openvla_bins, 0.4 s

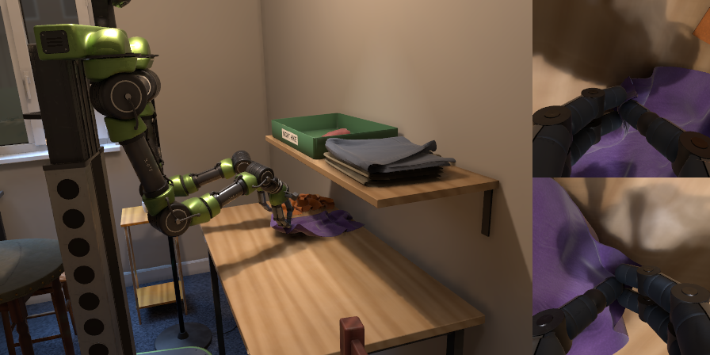R 75 167 1614, 26 91 31, -57 41 -72, 0, tips 0 -7 146, 12 4 147, -12 3 147. L 26 122 1783, 26 91 31, 84 -37 40, 0, tips 0 8 145, 12 -4 147, -12 -6 147. Base. Camera 670, -6 -96 -27

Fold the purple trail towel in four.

108 112 92 130 129 122 0 128 128 128 128 128 128 128 128 128 105 109 99 129 129 122 0 128 128 128 128 128 128 128 128 128 128 128 128
